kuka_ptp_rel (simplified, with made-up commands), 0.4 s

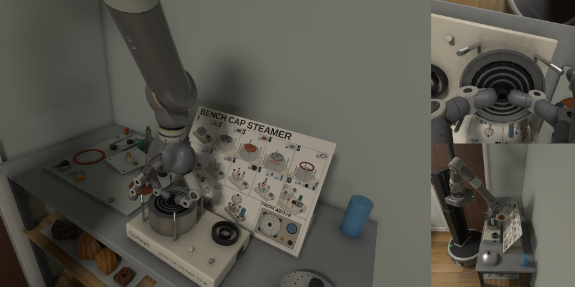R joints 39 39 40 123 -56 39 -97, 498 -32 911, 0 0 -100, -53 85 0, 13, tips 0 -20 157, 30 98 175, 0 17 159, -30 94 176. Torso joints 834. Base. Camera 282 -511 1342, 51 73 -45, 84 -54 7

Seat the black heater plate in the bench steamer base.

PTP_REL {A1 -0.56, A2 0.58, A3 -0.77, A4 0.08, A5 -0.62, A6 -0.81, A7 0.92}
GRIP(0.0)
